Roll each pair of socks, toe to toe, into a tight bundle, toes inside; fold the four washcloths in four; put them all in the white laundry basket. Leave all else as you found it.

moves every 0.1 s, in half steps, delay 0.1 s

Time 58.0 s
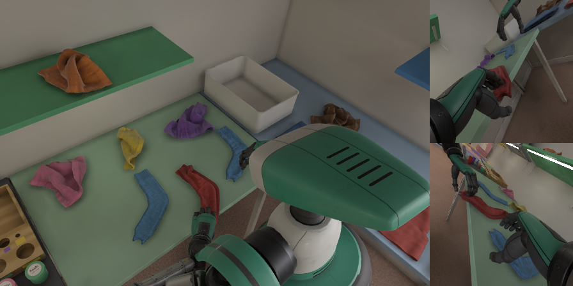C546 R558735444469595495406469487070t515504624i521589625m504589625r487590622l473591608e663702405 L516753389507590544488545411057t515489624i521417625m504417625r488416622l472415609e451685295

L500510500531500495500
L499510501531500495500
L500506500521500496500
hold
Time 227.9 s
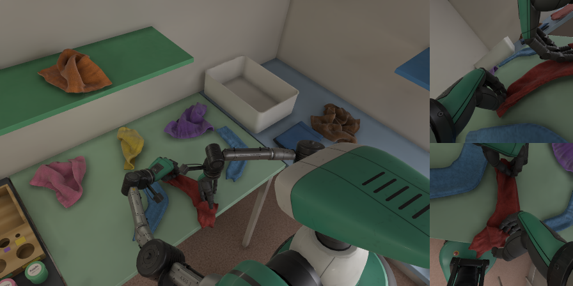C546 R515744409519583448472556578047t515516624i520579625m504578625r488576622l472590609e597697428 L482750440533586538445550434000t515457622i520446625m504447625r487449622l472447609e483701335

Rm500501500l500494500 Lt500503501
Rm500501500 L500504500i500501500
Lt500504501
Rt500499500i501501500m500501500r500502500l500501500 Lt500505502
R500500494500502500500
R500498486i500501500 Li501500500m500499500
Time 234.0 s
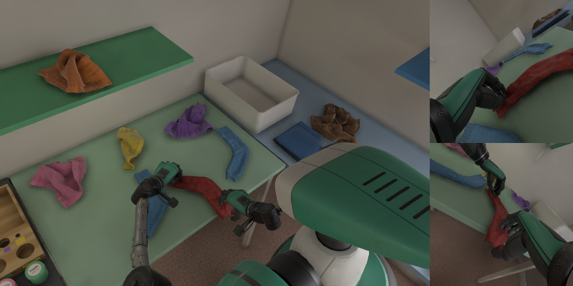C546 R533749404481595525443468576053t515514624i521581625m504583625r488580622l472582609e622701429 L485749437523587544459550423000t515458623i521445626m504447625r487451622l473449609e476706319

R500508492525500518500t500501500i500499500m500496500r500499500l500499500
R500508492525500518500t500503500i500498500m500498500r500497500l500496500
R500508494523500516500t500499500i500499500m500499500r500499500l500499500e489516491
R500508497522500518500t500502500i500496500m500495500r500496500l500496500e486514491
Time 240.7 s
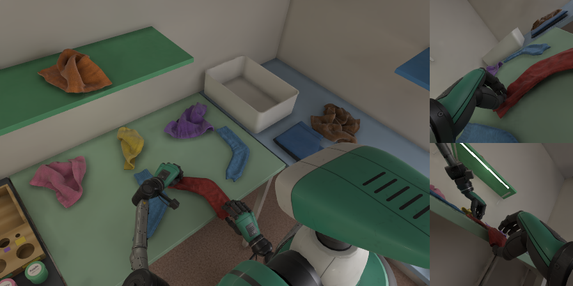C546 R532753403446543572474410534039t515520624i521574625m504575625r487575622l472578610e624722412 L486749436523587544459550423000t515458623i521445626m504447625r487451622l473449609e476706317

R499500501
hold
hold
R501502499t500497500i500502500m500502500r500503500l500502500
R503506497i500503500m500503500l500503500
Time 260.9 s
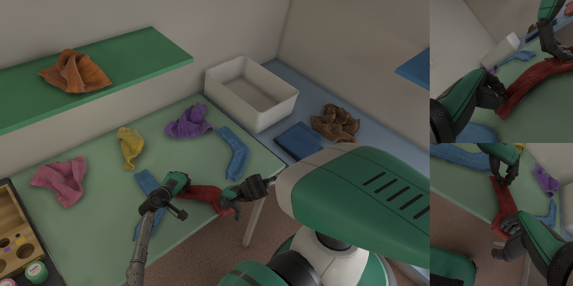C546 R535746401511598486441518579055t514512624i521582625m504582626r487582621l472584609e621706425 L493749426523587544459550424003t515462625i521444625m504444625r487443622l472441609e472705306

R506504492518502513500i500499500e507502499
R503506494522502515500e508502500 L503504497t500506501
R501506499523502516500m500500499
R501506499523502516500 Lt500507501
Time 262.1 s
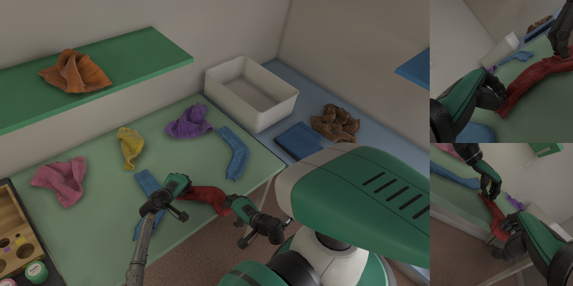C546 R536750400476591535448458574055t514512624i521582625m504582625r487583621l472584609e625712421 L494749424523587544459550423000t516459623i521446625m504446624r487448622l472446609e471705304

R497508503525500518500i500499500m500499500r500499500l501500500 Lr500501500l500501500
R498508504526500516500m501500500r500498500l500499500 Lt500499500i500503499r500501500l500501500
R498510504526500516500t500505500i500497500m500499500r500495500l500495500 Lt500501500i500502499
R498510504525500518500t500501500i500498500m500498500r500499500l500499500 Li500501500l500501500
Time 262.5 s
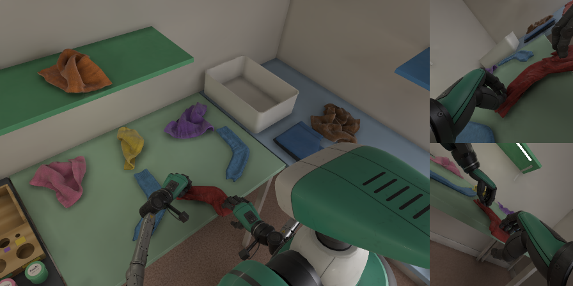C546 R535751401465578551455438564053t515513624i521581625m504582625r487581621l472583609e625714419 L494749424523587544459550423000t515458623i521445625m504447624r487450622l472448609e471705304

R496508504525500518500t500504500i500498500m500499500r500496500l500496500 Lt500502501m500499501r500501500
R496508504525500518500t500499500m500498500r500501500l500502500e502522479 Lt500502501
R497510503525500518500l500501500e509528472 Lt500503501
R498510504523500516500t499500500i500499500m500498500r500501500l500501500e509526472 Lt500502501
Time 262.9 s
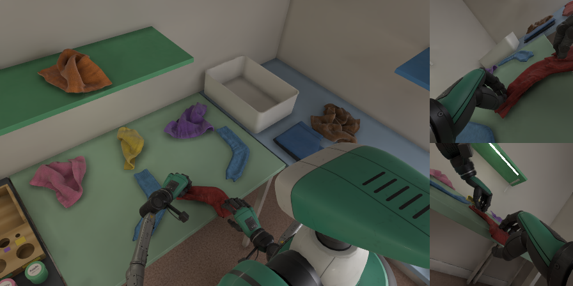C546 R534753403455562564464422551049t515515624i521579625m504580625r487578621l472581609e624718416 L494749425523587544459550423000t515459623i521446625m504446625r487450622l472448609e471705304

R497504508515500510500t500504500i500498500m500499500r500496500l500495500e503514483
R494500511508500506500t500502500m500498500r500498500l500497500 Lt500502501
R492498512506500503500t500503500m500499500r500495500l500495500 Lr500501500l500501500
R494496511t500507499i500496500m500497500r500496500l500496500 Lm500501500
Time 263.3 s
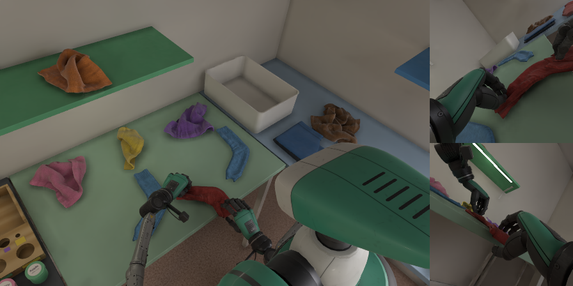C546 R533753405451552570470414542045t515517624i521577625m504578625r487576621l472578609e625721413 L494749425523587544459550423000t515459624i521446625m504446625r487451622l472448609e471705304

R496496507501500501500t500503500m500496500r500498500l500498500
Rt500502500i500498500m500499500r500497500l500498500
R499498501t500506499i500496500m500498500r500497500l500497500
R500496500t500504500i500496500m500496500r500495500l500495500
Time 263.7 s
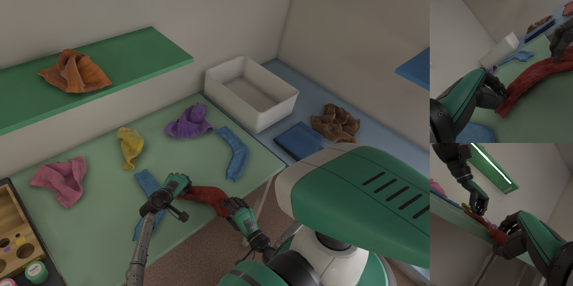C546 R532753406450550571471414541038t515521624i521574625m504575625r487572621l472574609e625721413 L494749424523587544459550423000t515459624i521446625m504447625r487451622l472449609e471705304

R500496500i500495500
Rt500502501i500495500m500494500r500495500l501495500
R500498500t500503500i500495500r500496500
R500496500t500504500i500495500m500494500r500495500l500495500
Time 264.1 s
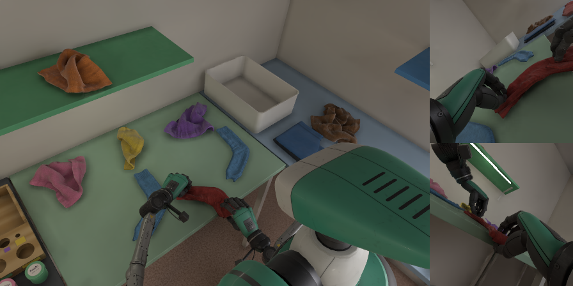C546 R532752406450550571471414541028t515526624i521568625m504570625r487567621l472569609e625721413 L494749424523587544459550423000t515459624i521446625m504447625r487451622l472449609e471705304

Rt500505500i500495500r500495500l500495500
R500498500i500495500m500493500r500495500l500495500
R501498499t500504500i500495500r500495500l500495500
Rt500505500i500495500m500495500r500495500l500495500
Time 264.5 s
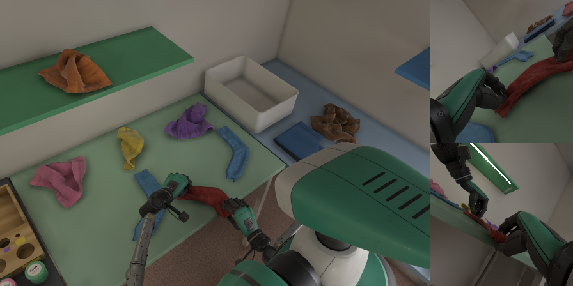C546 R532751406450550571471414541017t515531624i521562625m504563625r487561621l473563609e625721413 L494749424523587544459550423000t515459624i521446625m504447625r487451622l472449609e471705304

R501498499i500495500m500495500r500495500l500495500
Rt500505500i500494500m500495500r500495500l500495500
R500498500t500505500i500494500m500495500r500495500l500495500
Rt500505500i500493500m500495500r500495500l500495500
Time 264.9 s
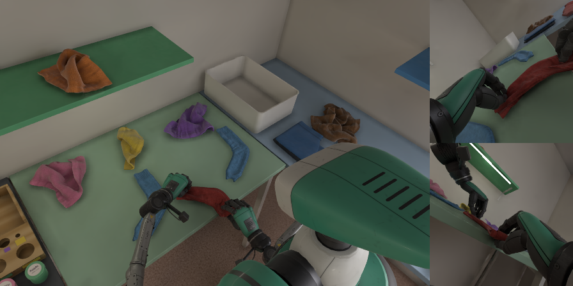C546 R532751406450550571471414541007t515535625i521558626m504557626r487555622l472556609e625720413 L494749424523587544459550423000t515459624i521446625m504447625r487451622l472449609e471705304

Rt500506500i500491499m500494500r500495500l500495500
Rt500508499i500490497m500493499r501494500l500495500
Rt500507499i500494498m500492499
Rt500508498i499494498m500496498
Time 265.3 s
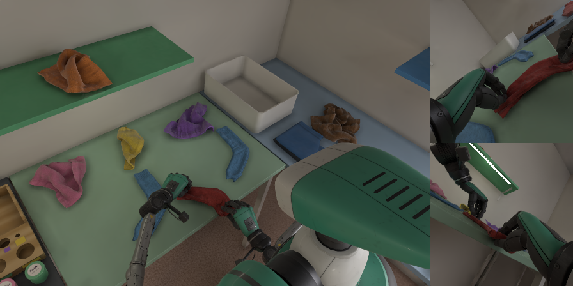C546 R532750406450550571471413541004t515535626i522553626m504554627r487549622l472550609e625720413 L494749424523587544459550423000t515459624i521446625m504447625r487451622l472449609e471705304

Rt500514496i499491497m500496497
Rt501520494i499488496m501494497
Rt502523492i499487495m501493496
Ri498487495m501493497
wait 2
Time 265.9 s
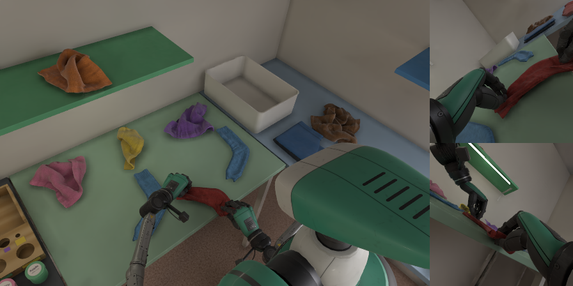C546 R532750406450550571471413541002t516537626i522554627m504554627r488548622l472549609e625720413 L494749424523587544459550423000t515459624i521446625m504447625r487451622l472449609e471705304

hold
R499496501488500490500t501520493
R497490503475498482500 L500502500
R497488503471496481500
R497486503471496481500e511478517
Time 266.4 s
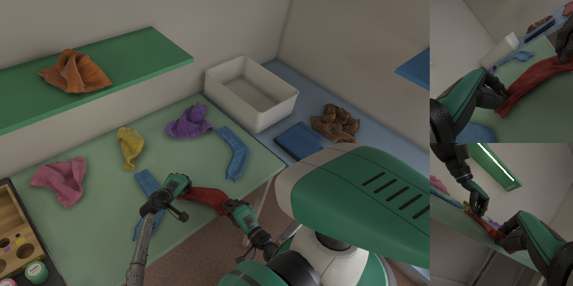C546 R532750406454559566465419548002t515537626i522554627m504554627r488547622l472549609e627719415 L494749424523587544459550423000t515459624i521446625m504447625r487451622l472449609e471705304

R498486504472496479500e506478519 L500502500
R497486506472496479500e506478519
R494486505472494479500
R491486508474492478500
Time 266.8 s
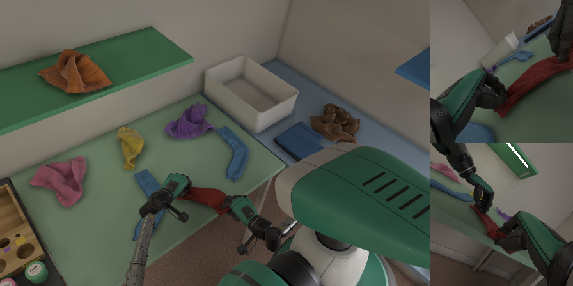C546 R531748406463578551453437562001t515537626i522554627m504553627r488547622l472549609e629715418 L494749424523587544459550423000t515459623i521446625m504447625r487451622l472449609e471705304

R493488510474490478500
R493488510474490478500
R490488510473488476500
R490488510473488476500e492470524
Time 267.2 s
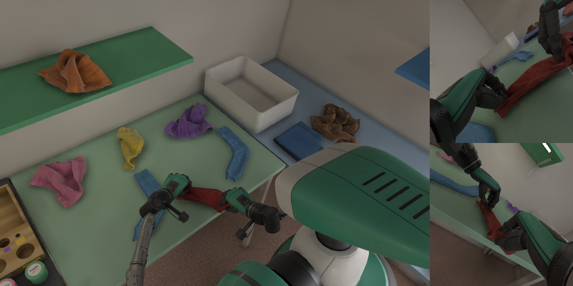C546 R530746408474591532440459568001t515537626i522554627m504553627r488547622l472549609e630710422 L494749424523587544459550423000t515459623i521446625m504447625r487451622l472449609e471705304

R491490511473490476500e491470522
R491492511473490476500e487474518
R488494511474488475500e480478516
R487496509475488474500e473482515
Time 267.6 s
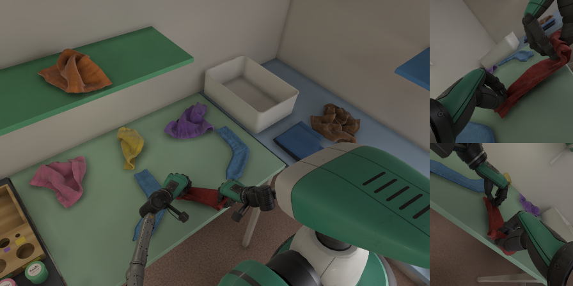C546 R528744409489599512429484569001t515537626i522554627m504553627r488547622l472549609e627704427 L494749424523587544459550423000t515459623i521446625m504447625r487451622l472449609e471705304

R485494511478488474500
R485496511478488474500
R485498511477488472500
R485496511477486472500
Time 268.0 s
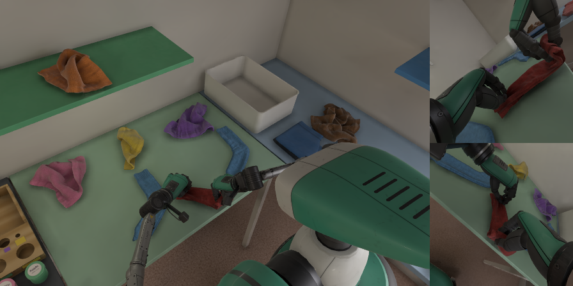C546 R526743411509599495423510563001t515537626i522554627m504553626r488547622l472549609e621700429 L494749424523587544459550423000t515459623i521446625m504447625r487451622l472449609e471705304

R485498514477486472500
R483500514478488474500
R481502512482486478500
R481502512489484483500
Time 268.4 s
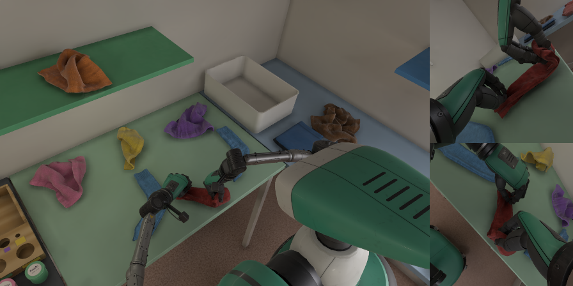C546 R524743413530593481422536551001t515537626i522554627m504553626r488547622l472549609e611699430 L494749424523587544459550423000t515459623i521446625m504447625r487452622l472449609e471705304

R481504515491484484500
R481506515492486486500
R487504509495490491500
hold
